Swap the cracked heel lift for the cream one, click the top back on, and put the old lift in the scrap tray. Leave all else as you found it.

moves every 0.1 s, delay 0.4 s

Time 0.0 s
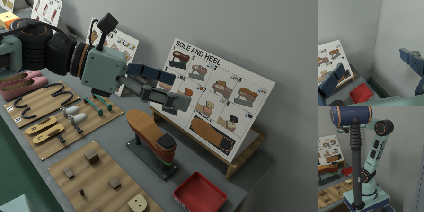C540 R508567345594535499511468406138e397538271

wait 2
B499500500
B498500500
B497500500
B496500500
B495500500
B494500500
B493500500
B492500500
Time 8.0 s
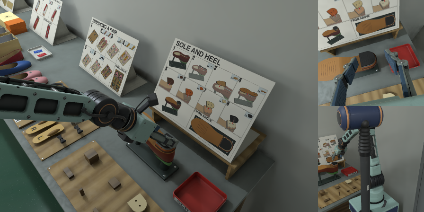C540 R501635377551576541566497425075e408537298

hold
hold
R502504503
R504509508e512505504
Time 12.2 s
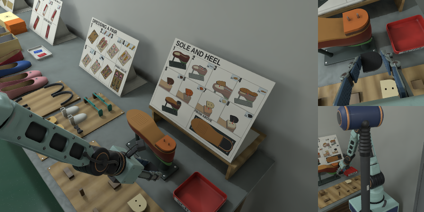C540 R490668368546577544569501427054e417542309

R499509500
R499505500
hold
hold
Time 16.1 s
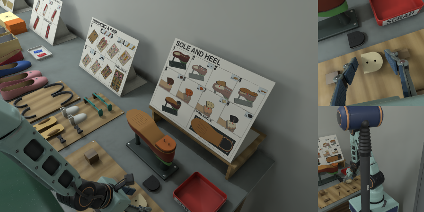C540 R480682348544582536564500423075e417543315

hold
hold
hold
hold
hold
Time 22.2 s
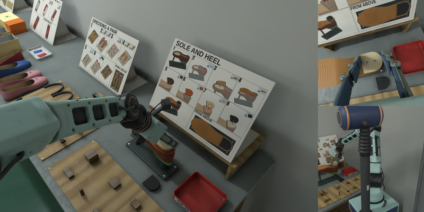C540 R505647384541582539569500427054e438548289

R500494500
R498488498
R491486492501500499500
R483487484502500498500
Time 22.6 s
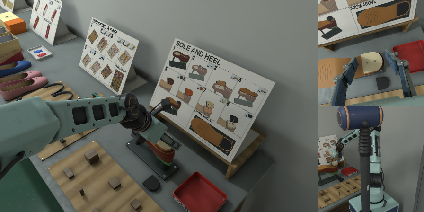C540 R505647384541582539569500428075e438548289

R475491476502500497500
R471498472503500498500
R472511472503500498500
R476521475502500498500
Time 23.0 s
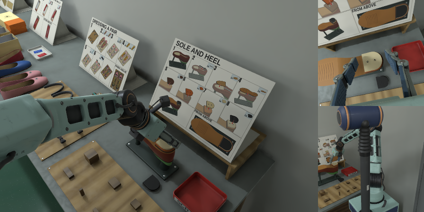C540 R504644384541582540569500427075e435546287

R485518486
R495511496500500500500
R501509499
R500508500
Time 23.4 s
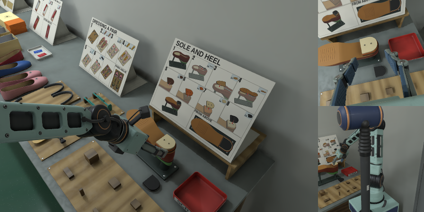C540 R493641373545578543569500427075e417538284

R500507500
R500507499
R499509499
R498510499499500501500e496501515
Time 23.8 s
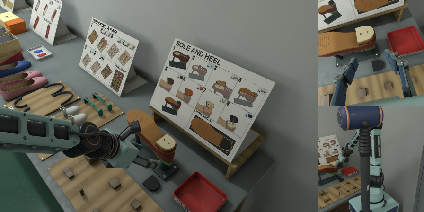C540 R488648368546577544569500427075e411536288

R499510500e494501518
R501506500500500499500e491501518
R501504499e493501515
R501505499
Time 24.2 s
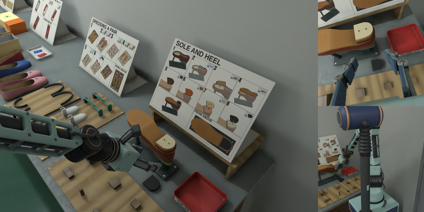C540 R488651367546577544569500427075e411537292

R501506499
R501516499
R502533499
R504540500
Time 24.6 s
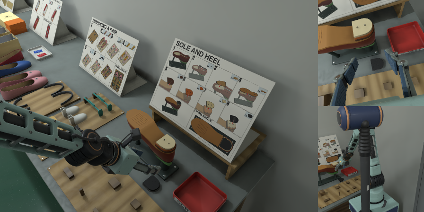C540 R487655367546577544569500428075e408537299

R504536499
R503528498
R502519499
R501510499
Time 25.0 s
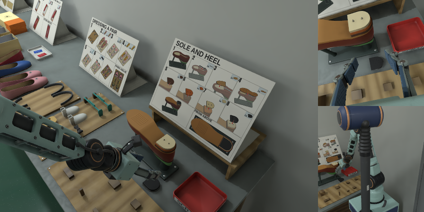C540 R488661367546577544569500428075e410540309

hold
R499501500
hold
hold
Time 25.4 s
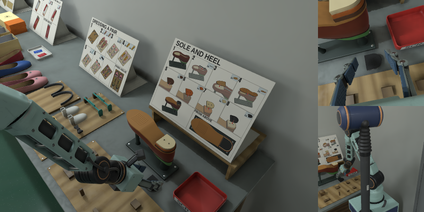C540 R489676367546577544569500428075e416546322

R501504502
R503509504
R504513504500501500500
R503514503
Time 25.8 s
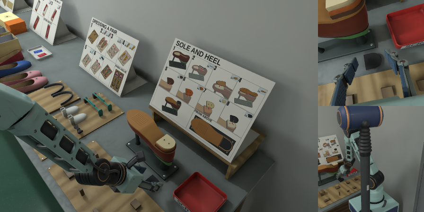C540 R489677367546577544569500427075e416547323

R502512502
R501509501
hold
R500501500
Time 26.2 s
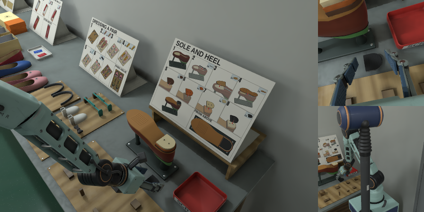C540 R490681368546577543568500427075e418549327

hold
hold
R500500499500500500467
hold
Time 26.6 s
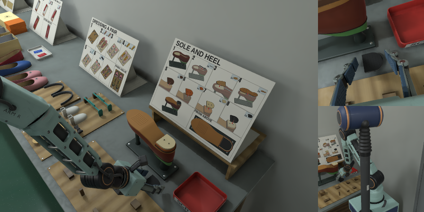C540 R491685369546577543568500427075e419552331

hold
hold
hold
hold
hold
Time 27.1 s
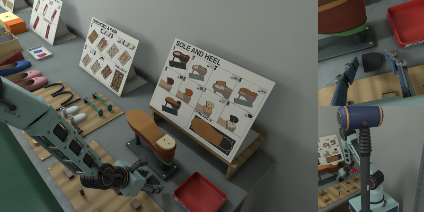C540 R491685368546577543568500427066e419552331

hold
R500494500
R500487500
R499478500
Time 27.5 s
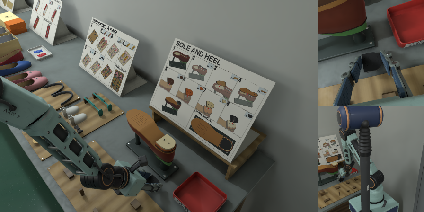C540 R491685368546577543568500427051e420552331

R498470501
R497461501
R497458500
R498467500
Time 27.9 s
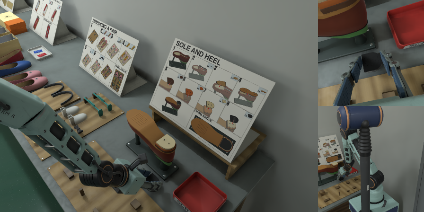C540 R491681368546577543568500427051e418550329

R499478500
R499484501
R499484501
R498485500
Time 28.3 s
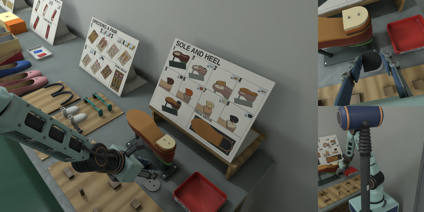C540 R489664368547577543568500427051e412541314

R499486500e502497477
R499490500e508499478
R501493501e510500480
R501492502e509500481
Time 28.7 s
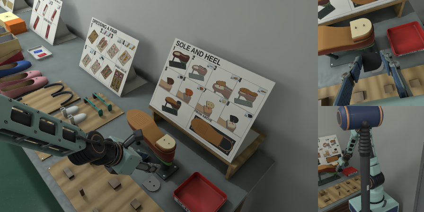C540 R489656368547577543568500427051e409538304

R501491502e506500484
R500491501501499500500e503500488
R500493502e502500491
R500493501
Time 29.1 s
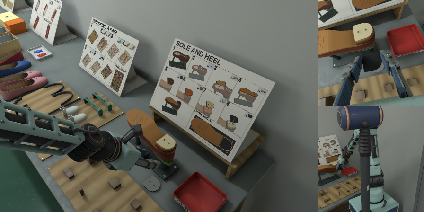C540 R489652369547577543568500427051e411537295

R500493501
R500492501
R501493502
R501493502
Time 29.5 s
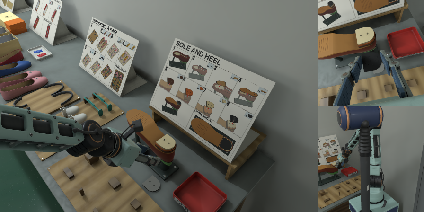C540 R489648369547577544568500427051e413537289

R501493502
R508492508e506502501
R515493516e516505504
R515497516
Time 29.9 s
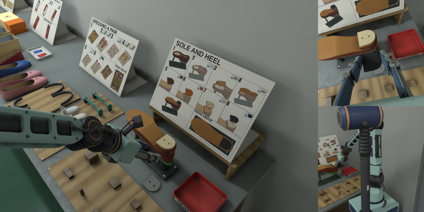C540 R489645369547577544569500427051e413537286

R511500510
R505500505
hold
hold
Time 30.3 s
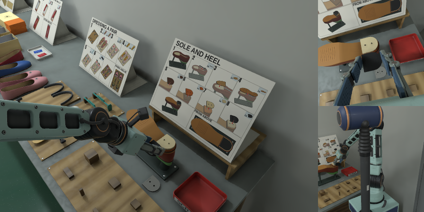C540 R493642374546577544569500427051e416538286

hold
R504499505
R509498509499500499500
R513500513
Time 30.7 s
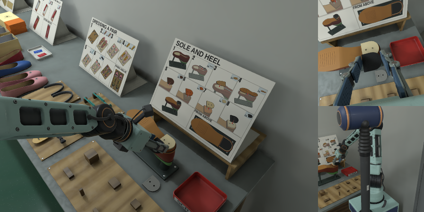C540 R496642376546577544569500427051e420539287

R515501515499501498500
R514502512499501498500
R509501509
R505502505500500499500
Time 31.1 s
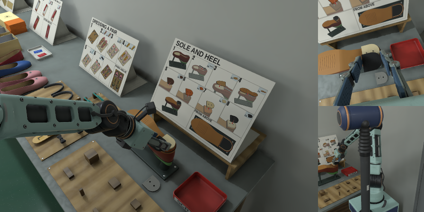C540 R497642378547577543569499427051e422540288

R502503503
R501504501
R500505500
R500506499
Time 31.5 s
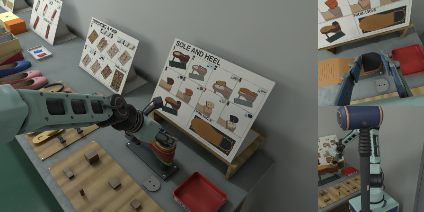C540 R503642384548577542568497427051e428543292

R500506499
R499505500
R500506500
R500506500
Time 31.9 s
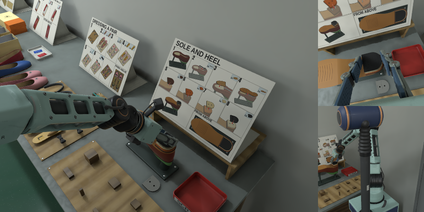C540 R504644384549576542568497427051e429543293

hold
hold
R500502500
R500499500
hold
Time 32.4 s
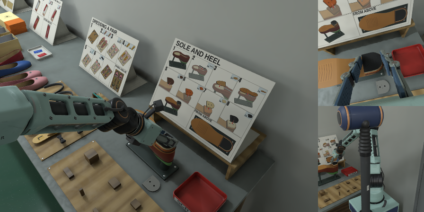C540 R504645384549576543568498427051e429543294

hold
hold
hold
R499499500499500499523
hold
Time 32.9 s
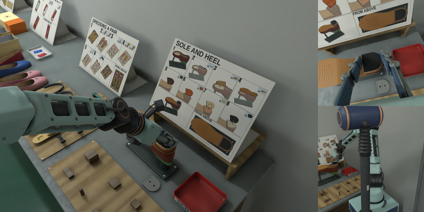C540 R504645384548576543568498427051e429544293

hold
hold
hold
hold
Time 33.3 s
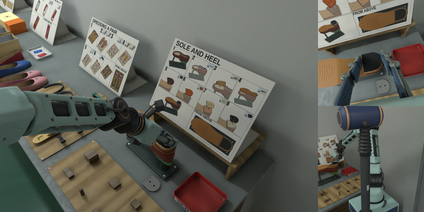C540 R504645384548576543568498427054e429543293

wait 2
R500493500
R499487499
R491486490
R481488482
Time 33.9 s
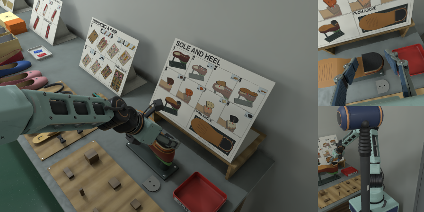C540 R503645384549576542568497427074e429543293

R472492474501500501500
R469500470502499502500
R472515471
R477527476500500502500
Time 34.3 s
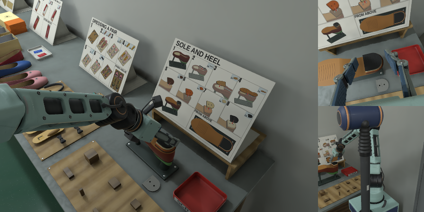C540 R502641382549577542568497427074e426542291

R488524489
R497515496
R500511499
R501512500
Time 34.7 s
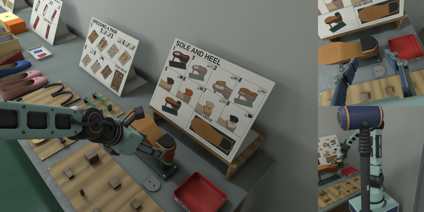C540 R489641370548576544569499427074e410536286

R501511500e497500518
R500510500e494500519
R500509499e494501519
R501508499e494502518
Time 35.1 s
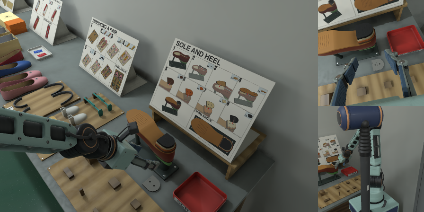C540 R487649367547577544569500427074e409536290

R501508499
R501509499
R502514499
R502529500
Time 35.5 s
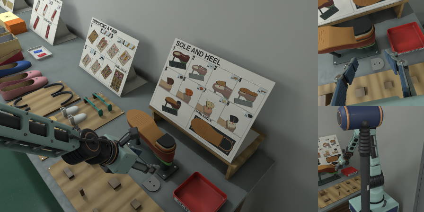C540 R487654367546577544569500427074e408536298

R504542500
R506541499500500499500
R505533498
R502523499
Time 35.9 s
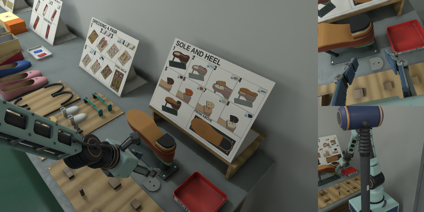C540 R487658367546577544569501427074e408538305

R501514500
hold
R500501500
hold
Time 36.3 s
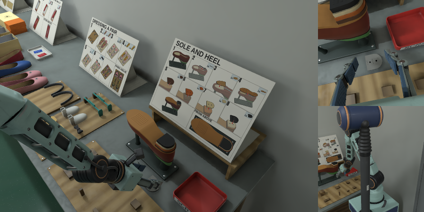C540 R489676367547577544569500427075e414546323

hold
R502504502
R503508504
R504513504
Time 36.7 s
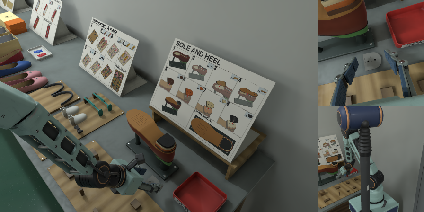C540 R489679367547577544569500427074e416548326

R503514503
R502512502500501500500
R500508501
R500505500
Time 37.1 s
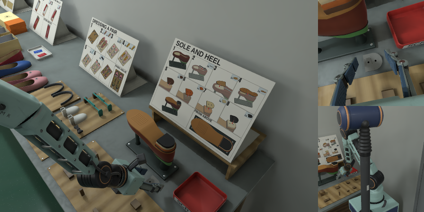C540 R490681368547577544569500427074e417550328

hold
R500500500
hold
R500500500500500500471
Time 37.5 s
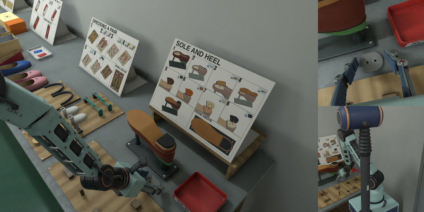C540 R491686369547577544568500427075e419554333

R500500500
hold
hold
hold
hold
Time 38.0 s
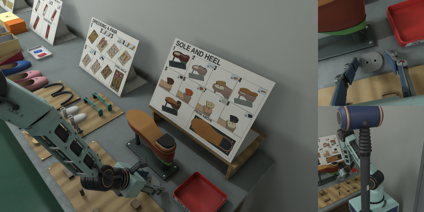C540 R491687369547577544568500427070e419554334

hold
hold
R500494500
R500486500
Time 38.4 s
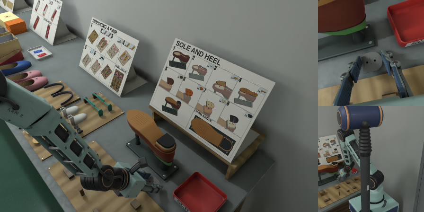C540 R491686369547577544568500427054e419554334

R503476498
R508472494
R520478484500502500500
R532488475500504500500
R539496472500504500500
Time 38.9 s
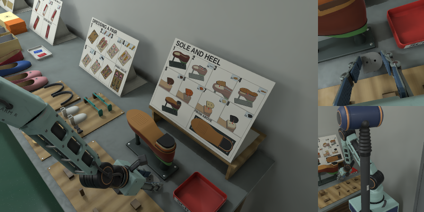C540 R491682368547577544568500427054e418552331

R542498473500504500500e527505484
R547500479500505500500e529509487
R548502489500505500500e529512493
R544502500500504499500e526514497
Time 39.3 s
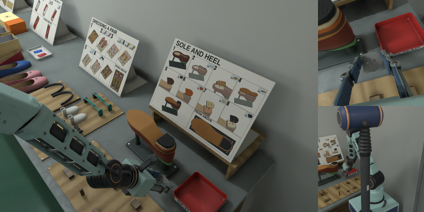C540 R501674360549577542565500424054e420547321

R536501506500503499500e520513499
R525501507500503499500
R516501506
R508499503
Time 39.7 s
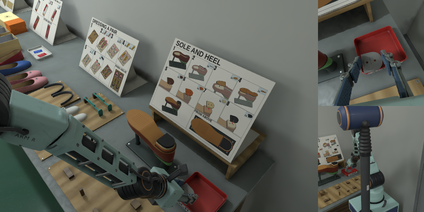C540 R522675353551577538560500420054e432550315

hold
hold
hold
hold
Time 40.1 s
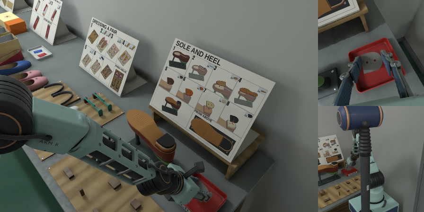C540 R532675355553577537557500418054e439555314

hold
R499507500
R499514500
R499519500
R499520499
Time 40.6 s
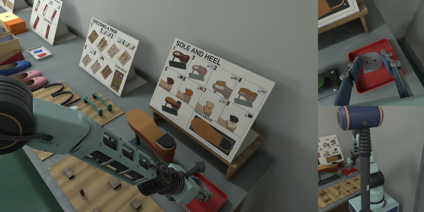C540 R532675355553576537557500418054e439555314

R500517499
R500511500
R499505500
hold
